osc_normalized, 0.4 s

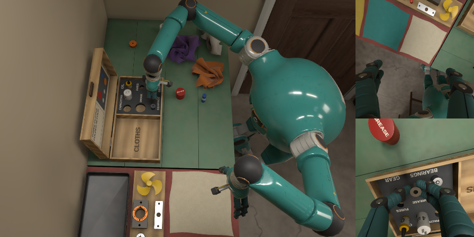R 532 -268 820, 0 -1 -100, 50 87 0, 10, tips 0 -15 145, 12 11 146, -12 13 147. L 445 297 1095, 0 0 -100, 0 -100 0, 126, tips 0 75 145, 12 -74 147, -12 -74 147. Base. Camera 722 465 2126, -17 -40 -90, -95 32 4

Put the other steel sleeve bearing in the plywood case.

[0.000, 0.004, -0.050, 0.000, 0.000, 0.000, 0.99, 0.000, 0.000, 0.000, 0.000, 0.000, 0.000, 0.000, 0.000, 0.000, 0.000, 0.000, 0.000, 0.000, 0.000, 0.000, -1.00, 0.000, 0.000, 0.000, 0.000, 0.000, 0.000, 0.000, 0.000, 0.000, 0.000, 0.000, 0.000]
